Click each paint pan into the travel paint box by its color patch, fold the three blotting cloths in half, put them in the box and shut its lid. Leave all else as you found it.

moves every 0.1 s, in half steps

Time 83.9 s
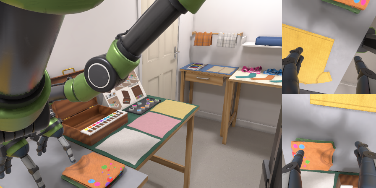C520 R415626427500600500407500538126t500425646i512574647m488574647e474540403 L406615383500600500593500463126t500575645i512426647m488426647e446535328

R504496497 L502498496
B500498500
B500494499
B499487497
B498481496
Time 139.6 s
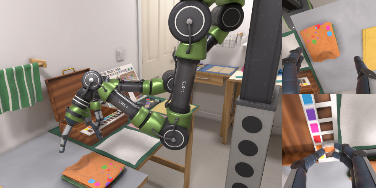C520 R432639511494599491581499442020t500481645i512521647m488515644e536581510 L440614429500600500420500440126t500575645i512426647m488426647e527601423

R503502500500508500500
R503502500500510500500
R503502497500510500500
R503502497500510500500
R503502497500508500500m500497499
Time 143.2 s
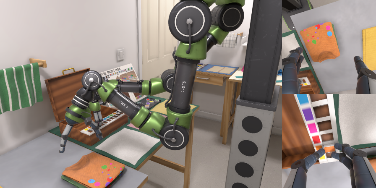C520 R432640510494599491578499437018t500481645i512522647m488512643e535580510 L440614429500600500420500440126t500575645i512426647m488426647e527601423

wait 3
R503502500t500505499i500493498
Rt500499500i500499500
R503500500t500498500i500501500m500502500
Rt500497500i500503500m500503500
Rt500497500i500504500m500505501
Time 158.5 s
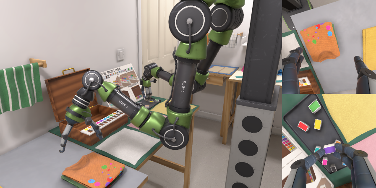C520 R503642619499600501550501414021t500482644i512522647m488517645e571594540 L440614430500600500420500440126t500575645i512426647m488426647e527601423

R433444395499488499500t500513495i500483494m500493498
R432456391499488499500t500515494i500481493m500492497
R429466388500486500500t500513495i500483494m500494498
R430474385499486501500t500511497i500485495m500496499
R430478385499486501500t500509497i500486495m500497499
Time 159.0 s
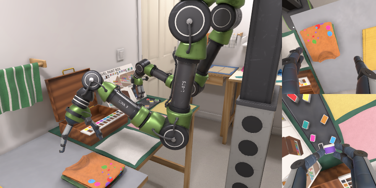C520 R488633597500600501558501418021t500482644i512522647m488517645e568595533 L440614430500600500420500440126t500575645i512426647m488426647e527601423

R430482385497486500500
R427486385499486499500
R427488385500486500500
R427492385500486500500
R428494384499486501500
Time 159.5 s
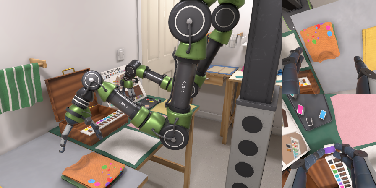C520 R473630574500600501566500424021t500481645i512522646m488517645e562594527 L440614430500600500420500440126t500575645i512426647m488426647e527601423

R428498384499486501500
R428500384499486501500
R428502384500488500500
R430506385500488500500
R428508387500490500500
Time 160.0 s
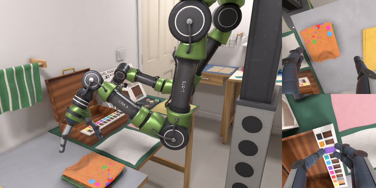C520 R458630550501600501572500431021t500481645i512522646m488517645e554591521 L440614430500600500420500440126t500575645i512426647m488426647e527601423

R428514387499492501500
R431520387
R443526406
R466528442t500511496i500485495
R487526474t500513495i500483494m500495498
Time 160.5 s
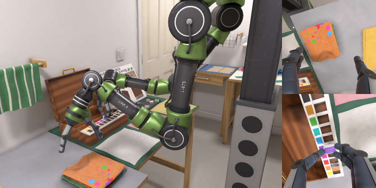C520 R445634530501600500575500433021t500481645i512522646m488517645e543586515 L440614429500600500420500440126t500575645i512426647m488426647e527601423

R500522494t500511496i500485495m500496499
R503516500t500510497m500497499
hold
hold
hold
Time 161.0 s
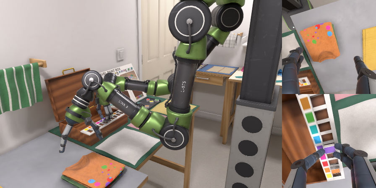C520 R444638529500600500575500433021t500481645i512522646m488517645e543586515 L440614430500600500420500440126t500575645i512426647m488426647e527601423

hold
hold
hold
hold
hold
R504498502
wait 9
R503500500500498500500
R501500499
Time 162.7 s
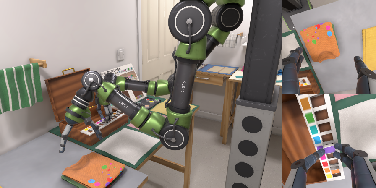C520 R444638529500600500575500434021t500481645i512522646m488517645e544586515 L440614429500600500420500440126t500575645i512426647m488426647e527601423

R501502499
R501502499500498500500
R501502501
R501502501
R501502501
